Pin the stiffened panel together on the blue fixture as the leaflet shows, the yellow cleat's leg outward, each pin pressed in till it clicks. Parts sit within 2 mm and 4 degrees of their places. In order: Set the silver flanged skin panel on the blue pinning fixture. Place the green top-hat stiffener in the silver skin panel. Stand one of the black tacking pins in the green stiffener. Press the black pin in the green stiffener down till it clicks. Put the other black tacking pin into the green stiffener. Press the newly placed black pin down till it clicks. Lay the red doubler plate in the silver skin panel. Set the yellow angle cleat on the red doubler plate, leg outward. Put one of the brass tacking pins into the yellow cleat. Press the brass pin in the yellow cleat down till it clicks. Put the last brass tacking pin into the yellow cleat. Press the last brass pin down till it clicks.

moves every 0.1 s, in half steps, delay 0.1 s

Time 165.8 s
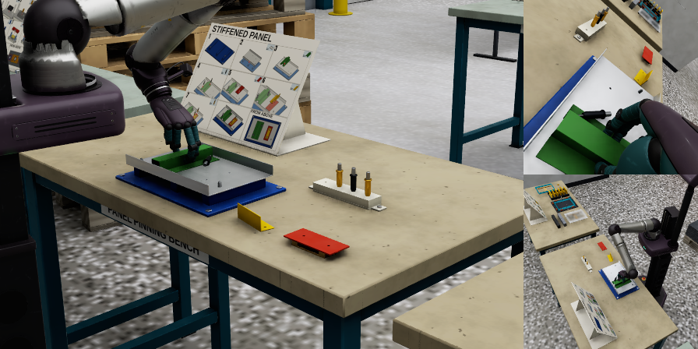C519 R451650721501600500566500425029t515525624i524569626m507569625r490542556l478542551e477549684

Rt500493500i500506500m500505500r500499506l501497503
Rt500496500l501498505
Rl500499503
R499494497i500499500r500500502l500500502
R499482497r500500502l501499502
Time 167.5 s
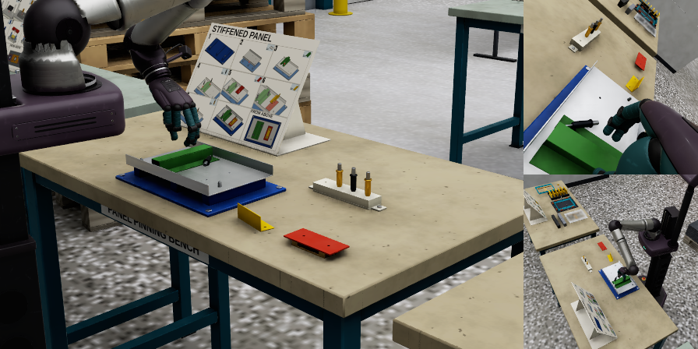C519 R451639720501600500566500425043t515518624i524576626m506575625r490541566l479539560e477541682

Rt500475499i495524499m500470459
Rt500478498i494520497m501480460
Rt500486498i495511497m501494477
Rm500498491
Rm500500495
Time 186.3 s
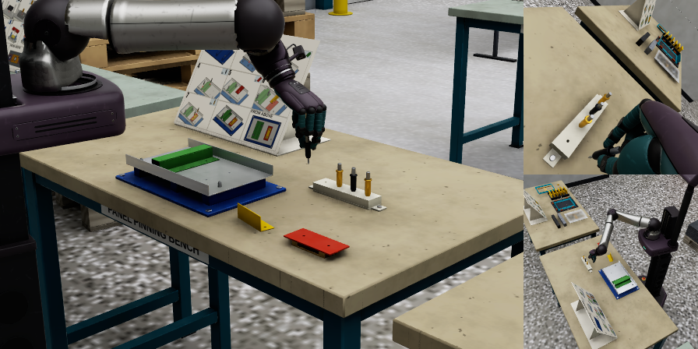C519 R519634692500600499580499440001t515535625i516558626m506544572r490540564l478539558e494559622

R423484540496458500500e501486524
R423490542496458500500e501490529
R423494542496458500500e502494533
R423498542496458500500e502494531
R421500541496458500500e501494539
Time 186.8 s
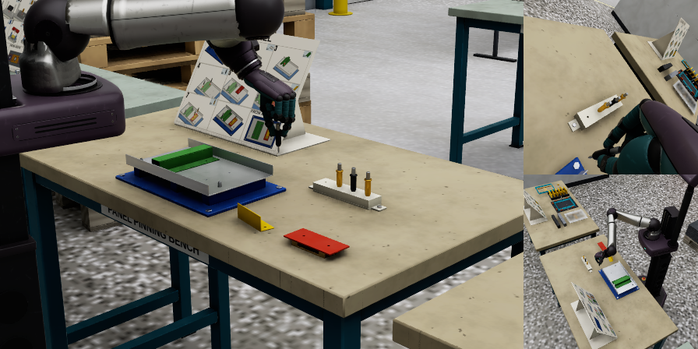C519 R503630701500600495595498468001t515535625i516558626m506544572r490540564l478539558e494555627

R420500543496456500500e501496541
R420498543496456498500e500494543
R423498542496456498500e499496545
R423498542496458498500e498494547
R421500539496458498500e498494549
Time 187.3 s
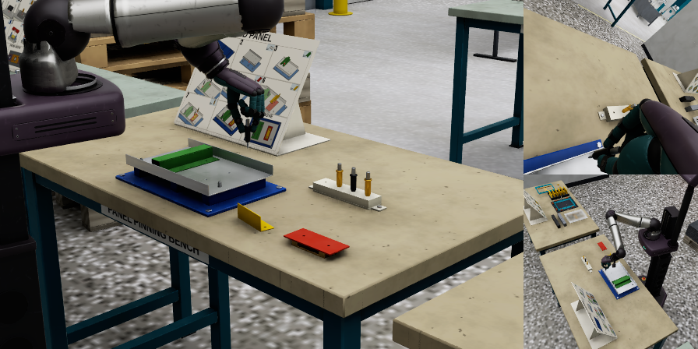C519 R487630710503600492600497500001t515535625i516558626m506544572r490540564l478539558e494554636

R421502539496458498500e493498553
R421504539496456498500e490498556
R423510540497456497500e493500553
R431524537497458497500e492512553
R443538529499462497500
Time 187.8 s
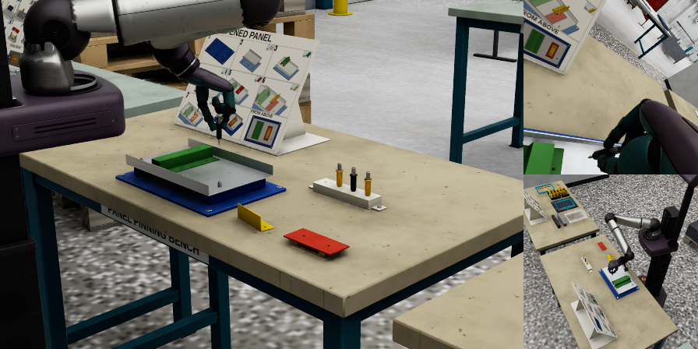C519 R472631718507599490596496528001t515535625i516558626m506544572r490540564l478539558e493553647

R463548517498474499500
R482544508500486500500
R494530500
hold
hold
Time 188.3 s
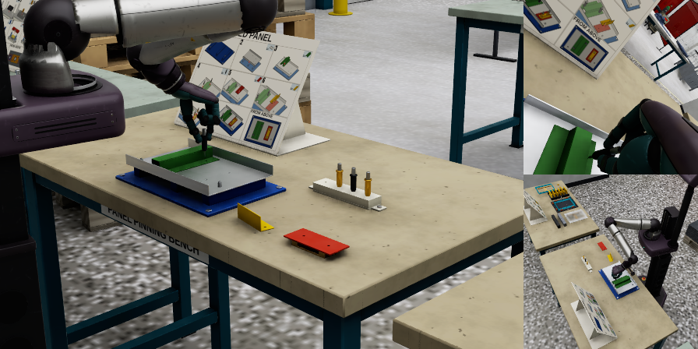C519 R463640723511599491588495548001t515535625i516558626m506544572r490540564l478539558e492557654

R499500497
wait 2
R502500496
hold
R502502496
hold
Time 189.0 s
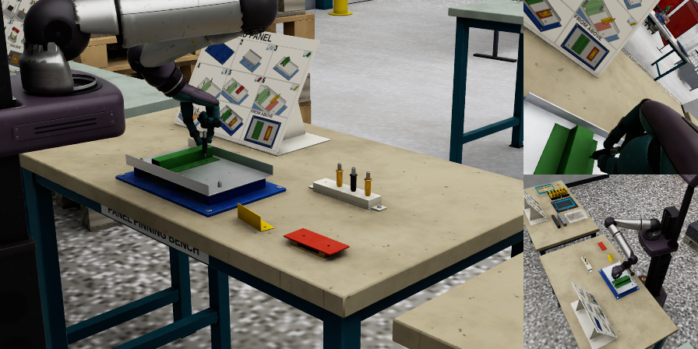C519 R463641723511599491588495548001t515535625i516558626m506544572r490540564l478539558e492558654

hold
hold
hold
hold
R500500496
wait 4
R501500498
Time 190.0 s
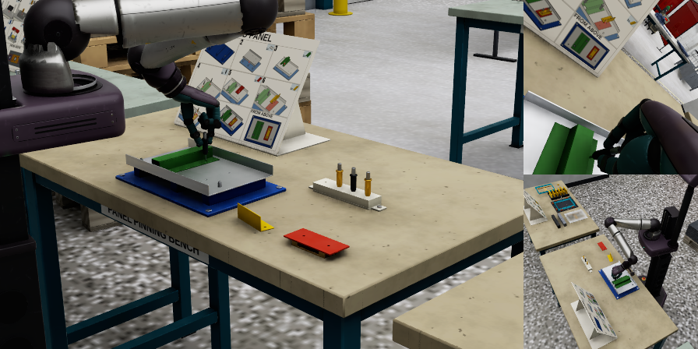C519 R463641723511599491588495548001t515535625i516558626m506544572r490540564l478539558e492558653

hold
R501502498
R501504498
R499506497
R499506497
R499506497
R499508497
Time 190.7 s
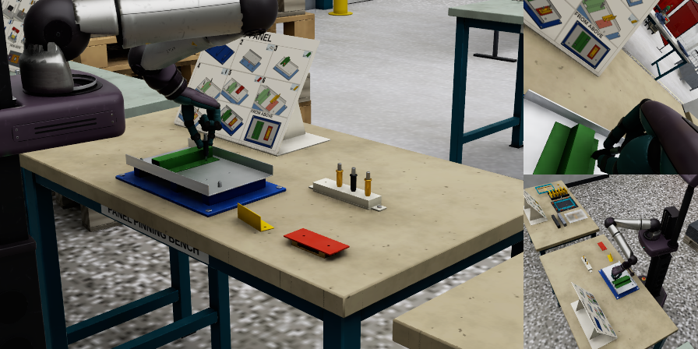C519 R464642723511599491588495548001t515535625i516558626m506544572r490540564l478539558e492558653

R499508497
hold
hold
hold
R499504497t501504499i501494498m500500499r500500499
R499508497t501505498
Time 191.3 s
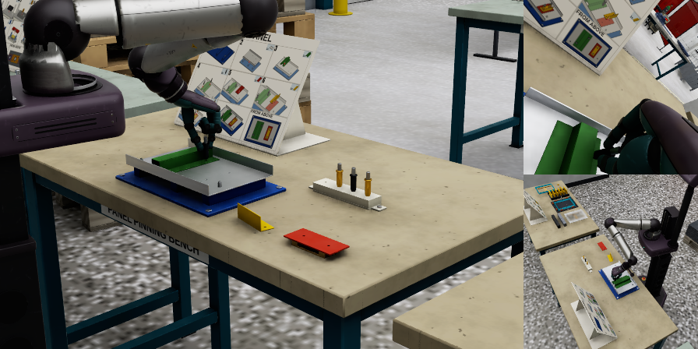C519 R463644723511599491588495548001t515535625i516558626m506544572r490540564l478539558e492559654

Rt500502500i500498500r500501500
Rt500499500i500502500m500500501r500500501
Rt500497500i500504500
Rt500495500i499506500
Rt500495500i499506500m500500501r500500501l500500501
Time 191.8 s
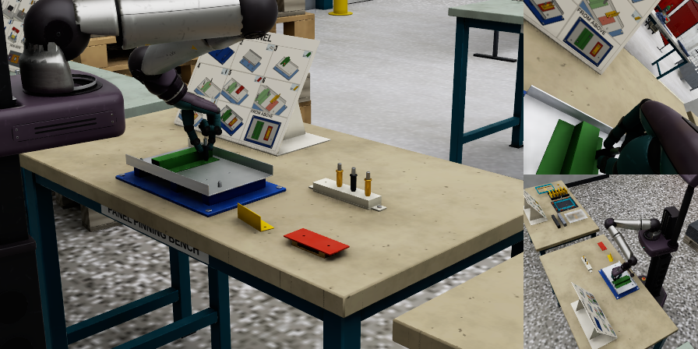C519 R463645723511599491588495548003t515534625i516559626m506544572r490541564l478539558e492560654

Rt500497500i499503500
Rt500500499m500500501r500500501
Rl501500501
hold
R501496498
R501482498e500496496
R499466497e502488490
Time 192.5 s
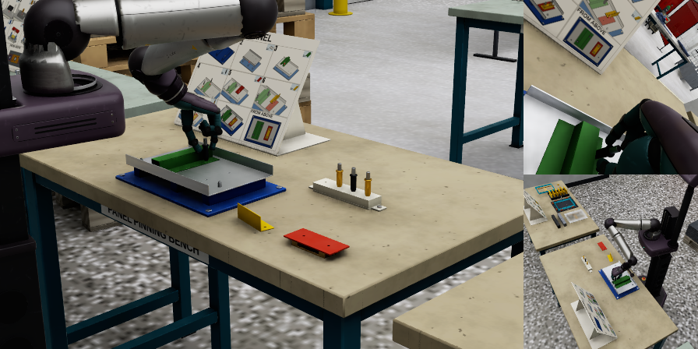C519 R463645723511599491588495548009t515530624i515564626m507544574r490540566l479539559e492560654

R494448493508500507500e505482465
R490444487516500515500i500499499
R486462481517500518500
R482486480514500514500
R484500487507500509500i500501500
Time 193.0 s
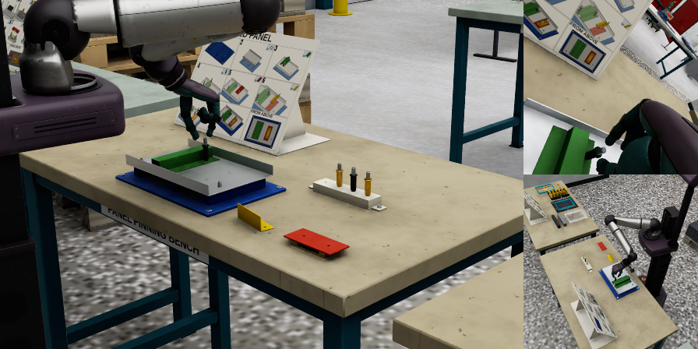C519 R462636722505600497588497548009t515530624i515563625m507544574r490540566l479539559e493556646

R490504492
R497500497501500503500
R499500497
hold
hold
